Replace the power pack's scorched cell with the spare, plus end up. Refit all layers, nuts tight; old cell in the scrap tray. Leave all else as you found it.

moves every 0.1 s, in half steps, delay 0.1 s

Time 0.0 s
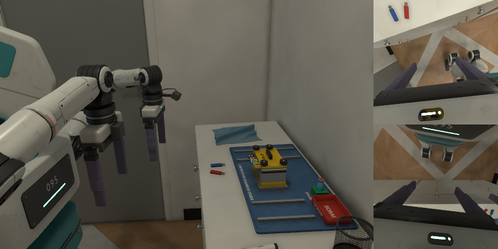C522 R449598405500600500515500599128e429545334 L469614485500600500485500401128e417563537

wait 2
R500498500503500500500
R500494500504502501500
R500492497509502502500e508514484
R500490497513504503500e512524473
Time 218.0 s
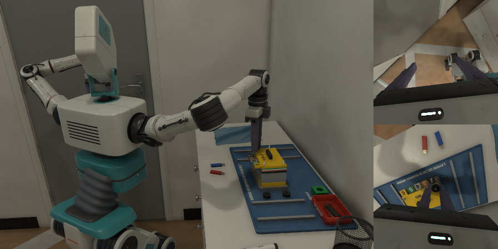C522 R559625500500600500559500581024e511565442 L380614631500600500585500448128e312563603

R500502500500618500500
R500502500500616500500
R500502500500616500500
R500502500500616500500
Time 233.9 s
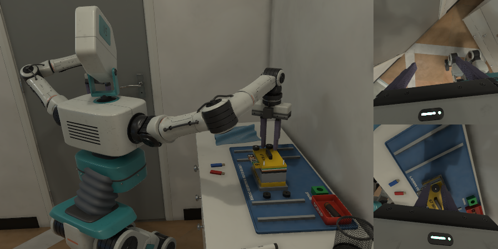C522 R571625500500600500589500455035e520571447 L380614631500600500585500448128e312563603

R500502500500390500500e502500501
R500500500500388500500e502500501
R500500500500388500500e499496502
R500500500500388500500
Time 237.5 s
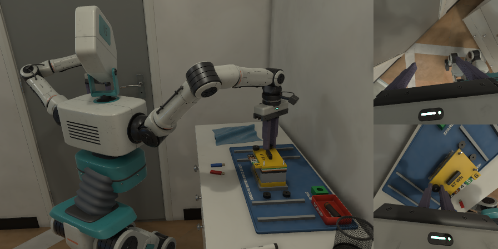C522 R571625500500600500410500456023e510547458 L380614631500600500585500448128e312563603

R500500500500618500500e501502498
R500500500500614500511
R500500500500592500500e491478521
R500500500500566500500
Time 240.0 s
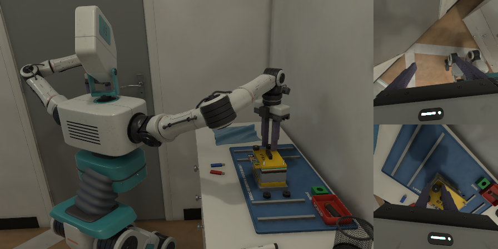C522 R571625500500600500560500420034e519568447 L380614631500600500585500448128e312563603

R500500500500384500500e505518497
R500500500500384500500e501506498
R500500500500382500500e501504498
R500500500500382500500e500498500
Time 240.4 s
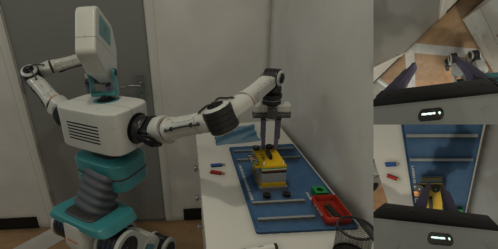C522 R571625500500600500600500496034e520572446 L380614631500600500585500448128e312563603

R500500500500384500500
R500500500500384500500e500502500
R500500500499384502500e500496503
R498500499499384502500e500496503
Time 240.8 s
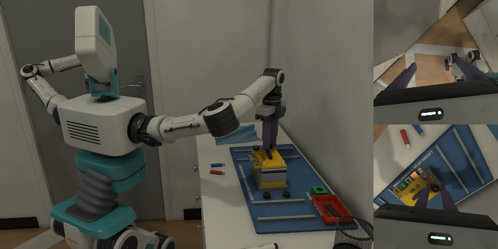C522 R571625500500600500565500576034e520573446 L380615631500600500585500448128e312563603

R500500500500388500500e497496500
R500500500500408500500
R500500500500436500484
R500500500500466500500
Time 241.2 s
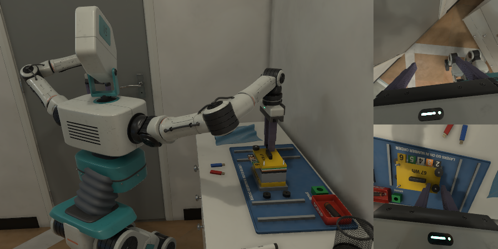C522 R571625500500600500489500599034e521573446 L380614631500600500585500448128e312563603

hold
hold
hold
hold
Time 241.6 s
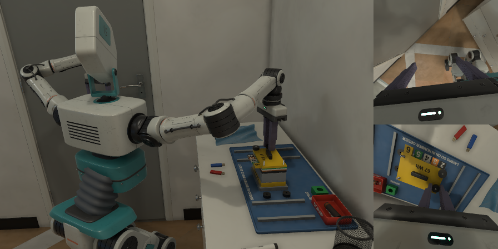C522 R571625500500600500474500597023e521574446 L380614631500600500585500448128e312563603

R500500500500508500494
R500500500500550500500
R500500500500594500500
R500500500500612500500
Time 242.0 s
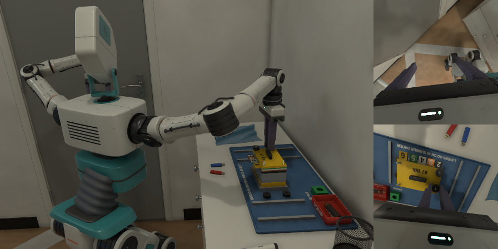C522 R571625500500600500501500600023e520573446 L380614631500600500585500448128e312563603

R500500500500616500500
R500500500500618500500
R500500500500616500500e485462509
R500500500500616500500
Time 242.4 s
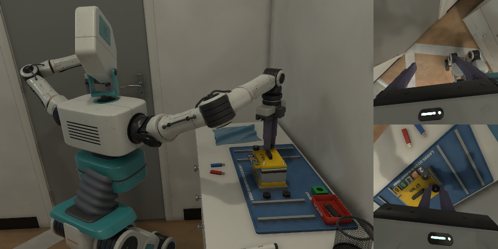C522 R571625500500600500578500562023e518567447 L380614631500600500585500448128e312563603

R500500500500618500500
R500500500500616500500
R500500500500616500500
R500500500500616500500
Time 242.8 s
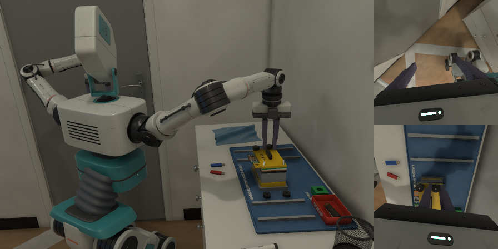C522 R571625500500600500597500478023e515559450 L380614631500600500585500448128e312563603

R500500500500616500500
R500500500499618502500e482456532
R500500500499618502500
R500500500500616500500e491476521
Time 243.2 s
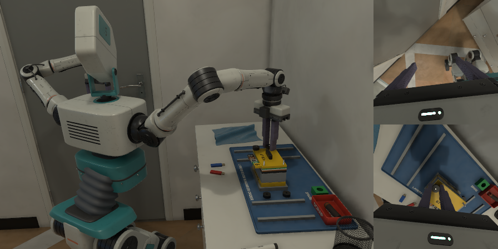C522 R571625500500600500543500410023e511550455 L380614631500600500585500448128e312563603

R500500500500616500500e497496503
R500500500500616500500e503504497
R500500500500616500500e502500501
R500500500500616500500e499496504
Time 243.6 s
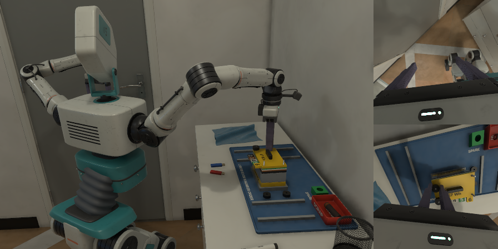C522 R571625500500600500456500410023e510547458 L380614631500600500585500448128e312563603

R500500500500616500500e500500503
R500500500500618500500e503504500
R500500500500618500500e503504497
R500500500500616500500e498490509
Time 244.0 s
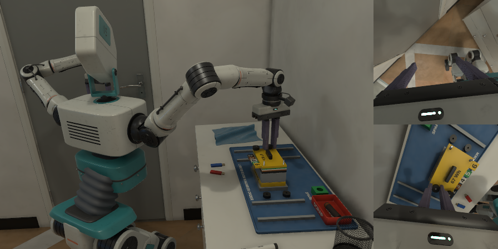C522 R571625500500600500402500478023e509547458 L380614631500600500585500448128e312563603

R500500500500612500511
R500500500500592500500
R500500500500568500500
R500500500500536500500
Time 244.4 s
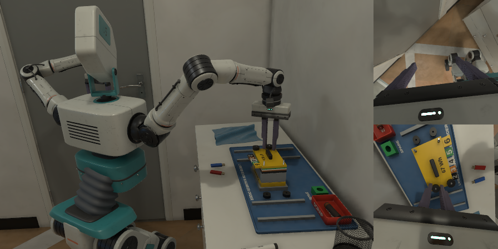C522 R571625500500600500414500552023e508542462 L380614631500600500585500448128e312563603

R500500500500510500500
R500500500
hold
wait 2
R500500500500450500500e512522476
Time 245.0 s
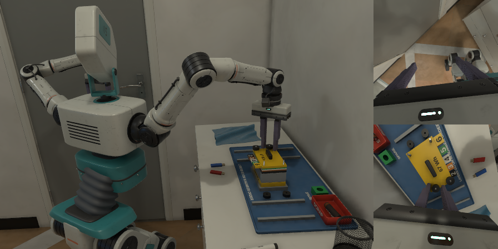C522 R571625500500600500420500560034e507541464 L380614631500600500585500448128e312563603

R500500500499400502500e524554445
R500502500500386500500
R500502500500386500500
R499498502500384500500
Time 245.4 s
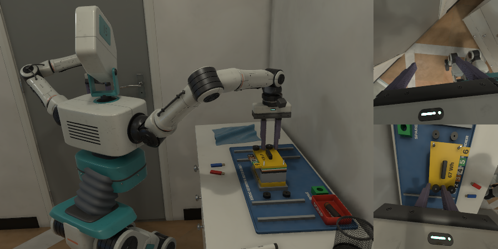C522 R571625500500600500400500494034e511549456 L380614631500600500585500448128e312563603

R500500500500384500500
R501500498500384500500
R500500500500384500500
R500500500500384500500
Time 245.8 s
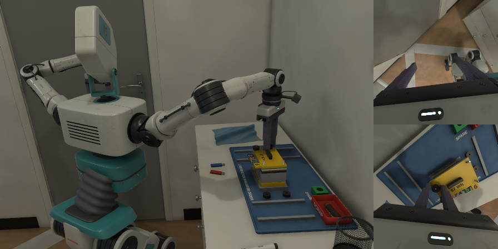C522 R571625500500600500443500418034e514558450 L380614631500600500585500448128e312563603

R500502500500384500500
R500502500500384500500
R500500500500382500500
R500498500500382500500
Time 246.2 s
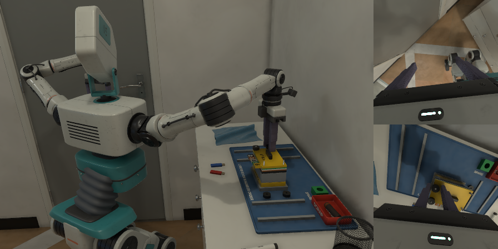C522 R571625500500600500528500404034e518566447 L380614631500600500585500448128e312563603

R500500500500384500500
R500502500500384500500
R500500500500384500500
R500500500500384500500e503508500
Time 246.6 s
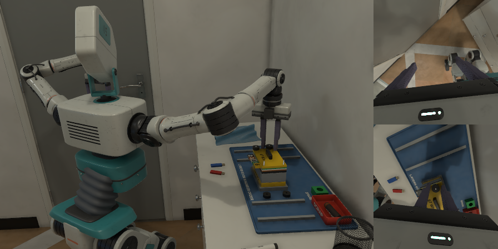C522 R571625500500600500593500462034e520572446 L380614631500600500585500448128e312563603

R500500500500384500500e497492500
R500500500500384500500e497494500
R500502500500384500500e500502500
R500500500500384500500e499496502
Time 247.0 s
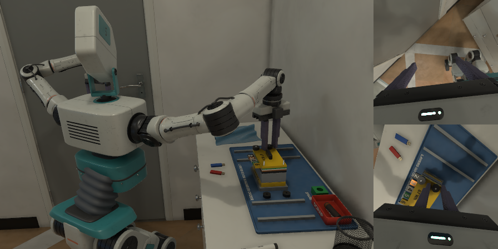C522 R571625500500600500587500549034e520573446 L380615631500600500585500448128e312563603

R500498500500384500500
R500500500500384500500e500500500
R500502500500388500500e500498500
R498500499500410500500
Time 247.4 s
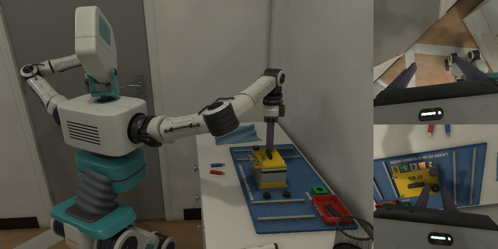C522 R571625500500600500517500599034e521573446 L380614631500600500585500448128e312563603

R500500500500438500484
R500500500500468500500
hold
hold
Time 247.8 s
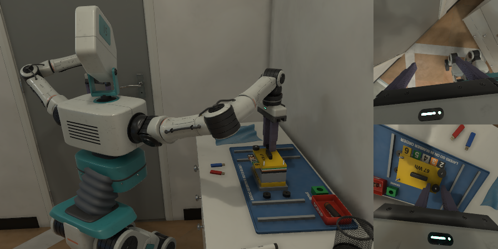C522 R571625500500600500478500597031e521574446 L380614631500600500585500448128e312563603

hold
hold
R500500500498508499494
R500500500498550499500
R500500500500594500500
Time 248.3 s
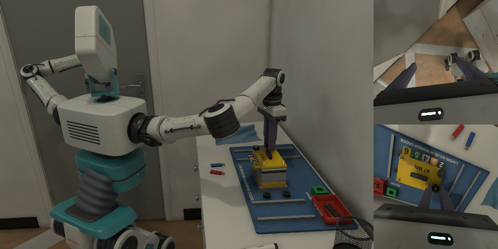C522 R571625500500600500480500598023e521574446 L380614631500600500585500448128e312563603

R500500500500612500500
R500500500500616500500
R500500500500618500500
R500500500500618500500
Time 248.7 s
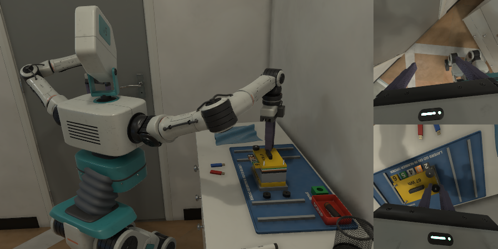C522 R571625500500600500556500583023e519569447 L380614631500600500585500448128e312563603

R500500500500616500500e485462511
R500500500500616500500
R500500500500616500500
R500500500500616500500
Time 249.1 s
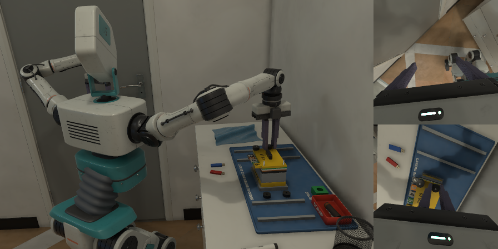C522 R571625500500600500600500507023e516561449 L380614631500600500585500448128e312563603

R500500500500618500500
R500500500500618500500
R500500500500616500500e482458529
R500500500500616500500
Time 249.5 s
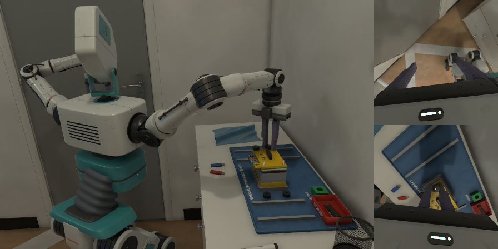C522 R571625500500600500567500426023e513553453 L380614631500600500585500448128e312563603

R500500500500616500500e488468527
R500500500500616500500e494484513
R500500500500616500500e500498503
R500500500500616500500e501502498
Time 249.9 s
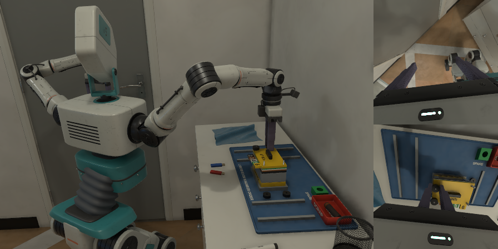C522 R571625500500600500485500401023e510546458 L380614631500600500585500448128e312563603

R500500500500616500500e503502497
R500500500500618500500e500500500
R500500500500618500500e499500502
R500500500500616500500e500500500
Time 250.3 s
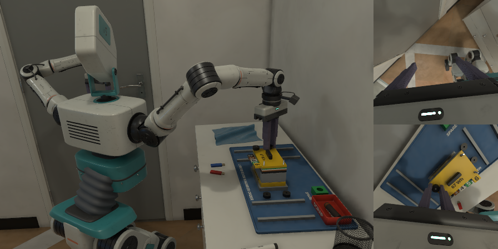C522 R571625500500600500413500450023e510547458 L380614631500600500585500448128e312563603

R500500500500616500500e499498502
R500500500500614500511
R500500500500594500500
R500500500500566500500
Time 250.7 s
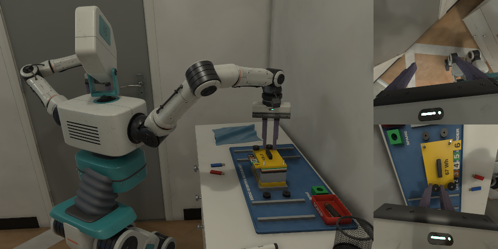C522 R571625500500600500407500536023e509545460 L380614631500600500585500448128e312563603

R500500500500536500500
hold
hold
hold
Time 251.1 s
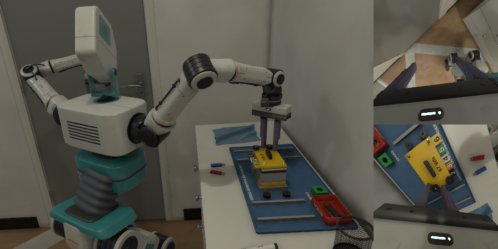C522 R571625500500600500423500564034e507542463 L380614631500600500585500448128e312563603

hold
R500500500500450500500
R500500500500400500500e516536459
R500502500500384500500
R500502500500384500500
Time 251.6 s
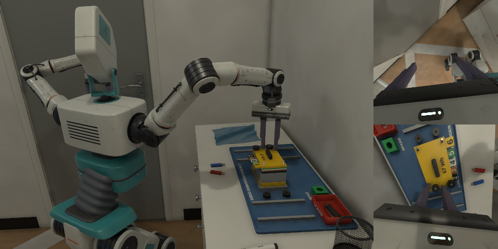C522 R571625500500600500405500531034e509546459 L380614631500600500585500448128e312563603

R500500500500384500500
R500500500500384500500
R500500500500384500500
R500500500500384500500
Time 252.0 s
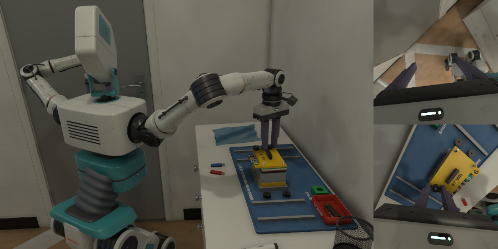C522 R571626500500600500417500445034e513555452 L380614631500600500585500448128e312563603

R500500500500384500500
R500500500500384500500
R500500500500384500500
R500500500500384500500
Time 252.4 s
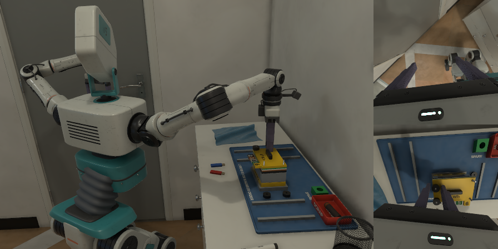C522 R571626500500600500491500400034e516563448 L380614631500600500585500448128e312563603

R500500500500382500500
R500500500500382500500
R500500500500384500500
R500500500500384500500
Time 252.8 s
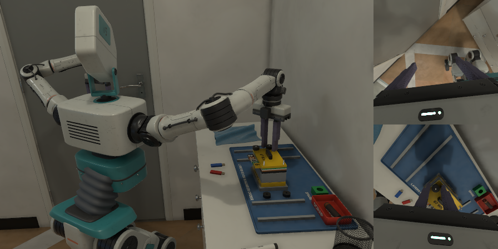C522 R571625500500600500573500432034e519570447 L380614631500600500585500448128e312563603

R500500500500384500500e503508500
R500500500500384500500
R500500500500384500500e503502503
R500502500500384500500e499494502
